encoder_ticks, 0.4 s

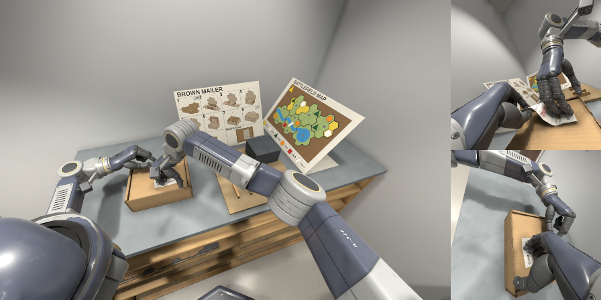R joints -34 79 -64 47 70 -73 -14, 378 307 945, 0 -16 -99, 2 99 -16, 59, tips 15 9 124, 21 83 125, 4 84 125, -13 85 122, -28 87 109. L joints 96 47 -64 72 128 -84 -71, 432 405 962, 43 -66 -61, -57 33 -75, 0, tips 15 -43 123, 16 -53 125, 6 -45 63, -10 -43 56, -22 -41 51. Torso joints 552. Base. Head 17 43. Camera 111 27 1419, 70 21 -68, 29 -96 0
1665,2945,1318,2582,2843,1215,1894,59,15,9,124,21,83,125,4,84,125,-13,85,122,-28,87,109,3135,2579,1323,2862,3506,1095,1238,0,15,-43,123,16,-53,125,6,-45,63,-10,-43,56,-22,-41,51,552,0,0,2048,2243,2536

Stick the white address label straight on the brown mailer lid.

1662,2942,1316,2574,2842,1213,1891,60,15,9,124,20,84,125,4,84,126,-12,85,122,-28,87,109,3133,2580,1324,2859,3507,1095,1238,0,19,-58,116,21,-34,115,6,-45,63,-10,-43,56,-21,-41,51,552,0,0,2048,2242,2536
